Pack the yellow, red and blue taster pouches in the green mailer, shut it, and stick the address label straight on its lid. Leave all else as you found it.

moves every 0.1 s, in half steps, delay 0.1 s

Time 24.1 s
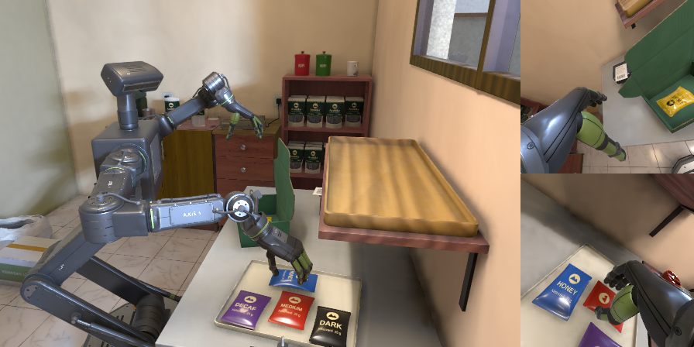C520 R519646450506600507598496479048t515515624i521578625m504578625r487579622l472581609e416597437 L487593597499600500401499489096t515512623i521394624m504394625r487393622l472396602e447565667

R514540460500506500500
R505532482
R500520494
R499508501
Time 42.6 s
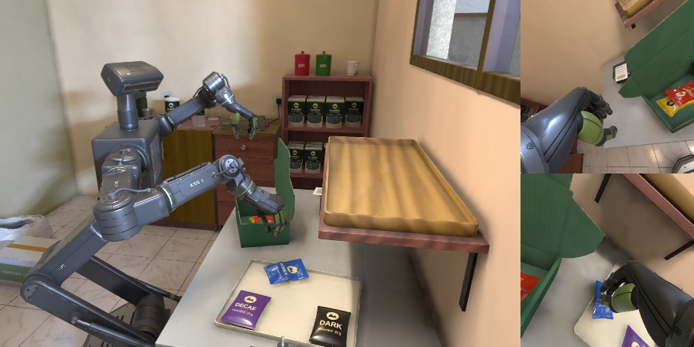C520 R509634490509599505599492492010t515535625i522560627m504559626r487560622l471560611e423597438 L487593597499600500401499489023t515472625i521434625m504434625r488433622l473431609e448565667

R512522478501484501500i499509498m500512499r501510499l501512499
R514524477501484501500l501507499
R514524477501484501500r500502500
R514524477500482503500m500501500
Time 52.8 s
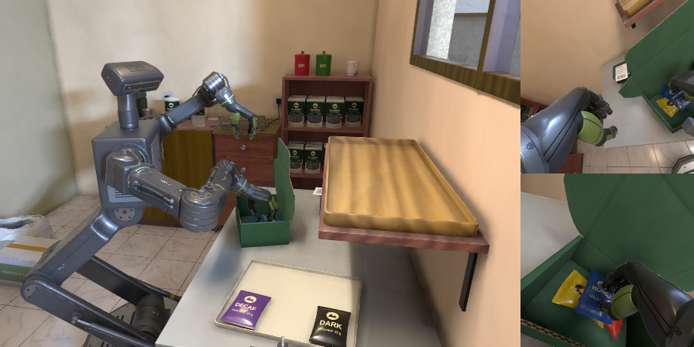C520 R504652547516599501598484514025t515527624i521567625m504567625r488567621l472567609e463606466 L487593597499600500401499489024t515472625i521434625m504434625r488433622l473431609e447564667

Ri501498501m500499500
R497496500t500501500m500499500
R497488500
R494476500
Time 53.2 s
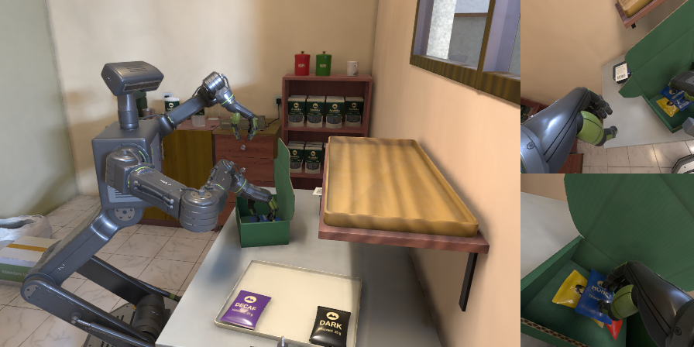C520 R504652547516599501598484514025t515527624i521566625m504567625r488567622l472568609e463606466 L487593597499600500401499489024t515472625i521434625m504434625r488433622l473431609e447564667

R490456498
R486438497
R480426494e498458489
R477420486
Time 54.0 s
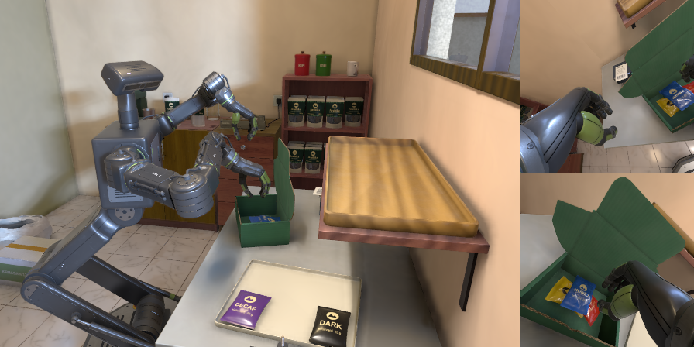C520 R497626541516599501598484513024t515528624i521566625m504567625r488567622l472568609e460594461 L487593597499600500401499489024t515472625i521434625m504434625r488433622l473431609e447564667

R493486493
hold
R499498501
hold
B499499500
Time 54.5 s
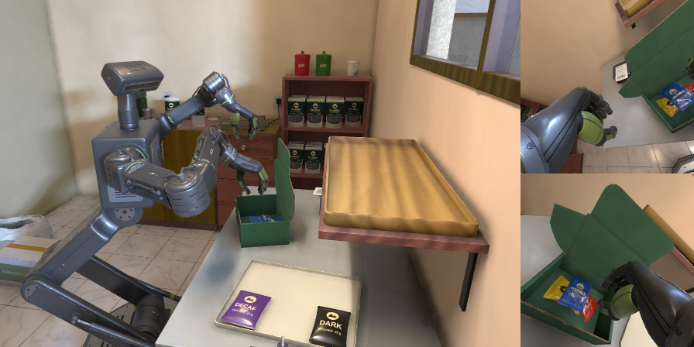C520 R496624539516599501598484513024t515528624i521566625m504567625r488567622l472568609e458592460 L487593597499600500401499489024t515472625i521434625m504434625r488433622l473431609e447564667

B492495500
B480486500
B467478499
B460473499
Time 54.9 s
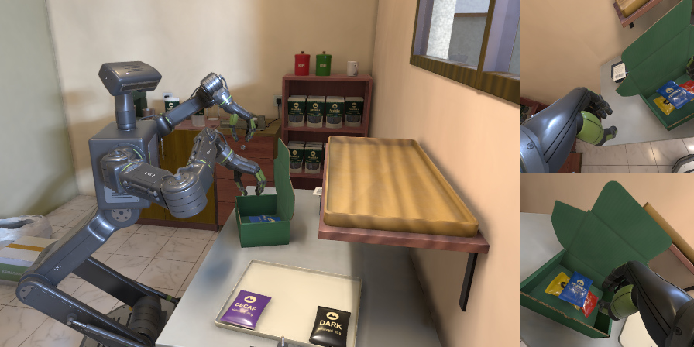C520 R492624536515599501598485514024t515528624i521566625m504567625r488567622l472568609e454592457 L483594594498600500401498488024t515472625i521434625m504434625r488433622l473431609e443564664

B459472499
B466476500
B478485500
hold
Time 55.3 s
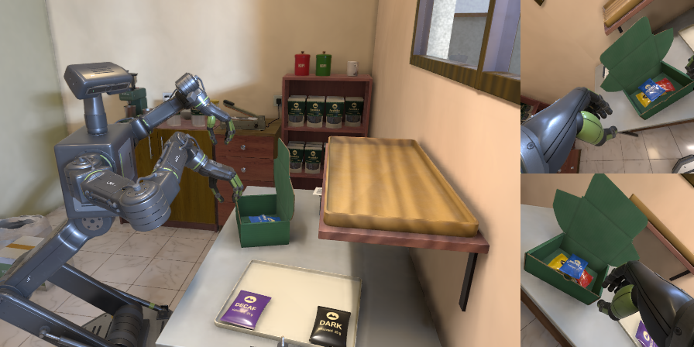C520 R475623521516599502598484513024t515528624i521566625m504567625r488567622l472568609e439592443 L465592579500600501401500489024t515472625i521434625m504434625r488433622l473431609e428564651

hold
hold
hold
hold
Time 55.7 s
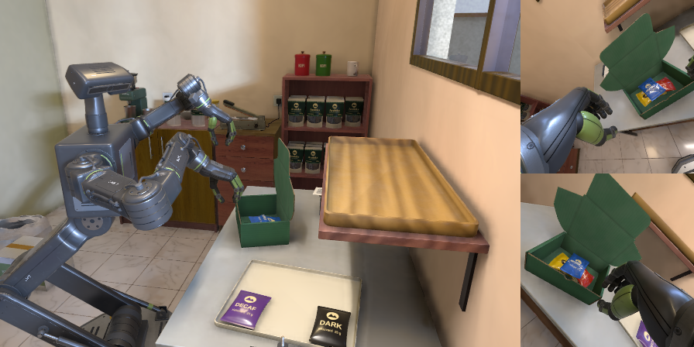C520 R476624523515599501598485513024t515528624i521566625m504567625r488567622l472568609e438592443 L467594581499600500401499489024t515472625i521434625m504434625r488433622l473431609e426564650

hold
hold
hold
R510496496504500502500 L510494499496500498500
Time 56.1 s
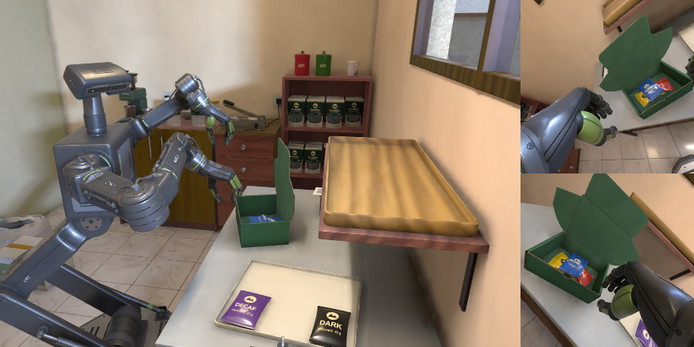C520 R475623522516599501598484513024t515528624i521566625m504567625r488567622l472568609e437592442 L466593580499600500401499489024t515472625i521434625m504434625r488433622l473431609e427564650

R520490487508498503500 L520488490493502495500
R538484470520498506500 L538478479488502492500
R557478458528498510500 L558470471481504488500
R573476449532498511500 L572466466477504486500
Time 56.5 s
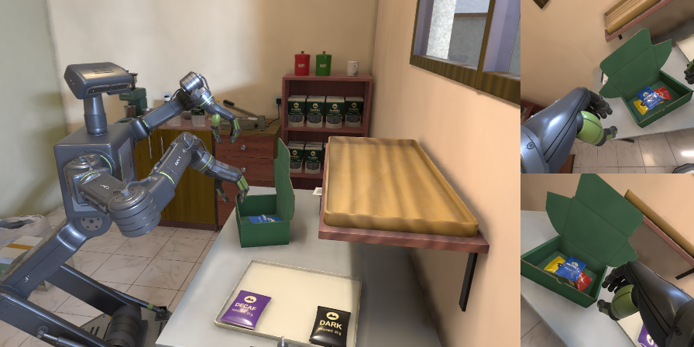C520 R482622518512599511598487513024t515528624i521566625m504567625r488567622l472568609e433594438 L473590576503600493401502490024t515472625i521434625m504434625r488433622l473431609e428564649

R580474445535496511500 L579464465474504486500
R582474444536496510500 L581462464472504485500
R580472445536498510500 L581464464472504485500e519512477
R581472455535498511500 L581468464475504485500
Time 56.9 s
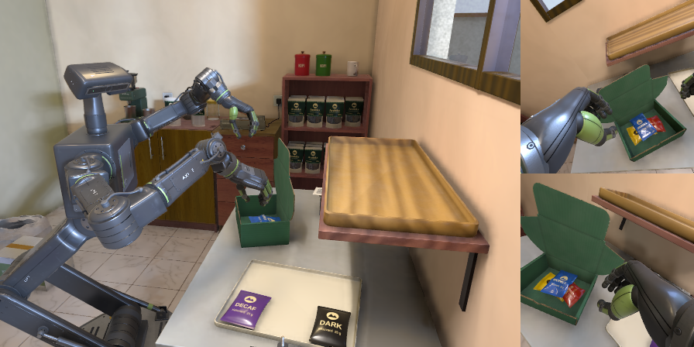C520 R499617507502593536599493513024t515528624i521566625m504567625r488567622l472568609e424597431 L491583567512596474401510492024t515472625i521434625m504434625r488433622l473431609e432568644

R582474465532498511500 L582472468477504486500
R576478479528498510500e536504527 L575484478483502491500
R570482490525498507500e536502530 L566498486492500494500
R561482498521500505500 L554506491496500496500
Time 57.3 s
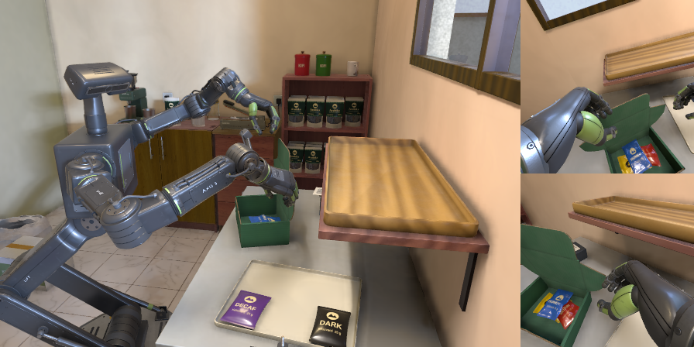C520 R515612500494582557599498514024t515528624i521566625m504567625r488567622l472568609e429598435 L508579560518590461402516492024t515472625i521434625m504434625r488433622l473431609e437570638

R552486504517500506500 L547510495
R537488504511500503500 L534508499
R521492505507500502500 L518504499
R508494503 L506500500
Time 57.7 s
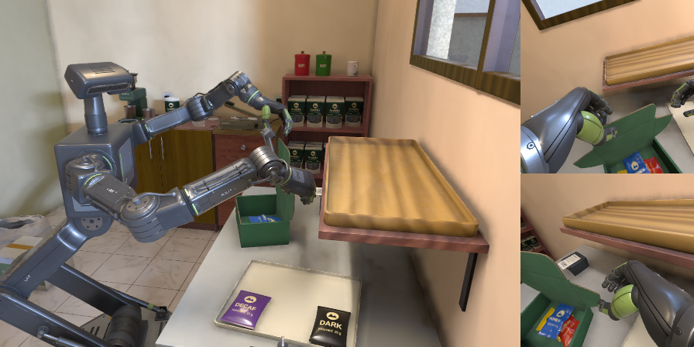C520 R526610501491575565599500514024t515528624i521566625m504567625r488567622l472568609e437599442 L518581559518590460402517492024t515472625i521434625m504434625r488433622l473431609e440572632

hold
hold
L499498501
hold
R497498503
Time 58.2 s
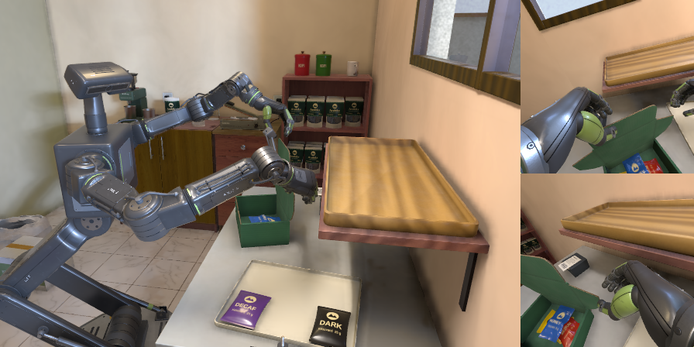C520 R527610501490574566599500514024t515528624i521566625m504567625r488567622l472568609e438599443 L518581558519590460402517492024t515472625i521434625m504434625r488433622l473431609e440573631

R495502507 L498504504
R495506513 L500510506
R495516521 L500522506
R495524529501498499500 L498530504499498499500
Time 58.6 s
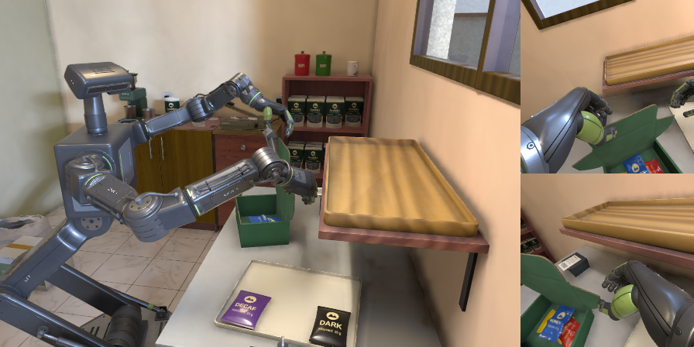C520 R526611502491575566599500514024t515528624i521566625m504567625r488567622l472568609e438599443 L519582559519590460402517492024t515472625i521434625m504434625r488433622l473431609e441573631

R494528532 L498534504
R493526531t500503500i500495500m500495500r500495500l500495500 L498534504t500494500i500504500m500505500r500505500l500505500
R493518522 L497524503
R494512514t500503500i500494500m500495500r500495500l500495500 L497514500i500505500m500505500r500505500l500505500
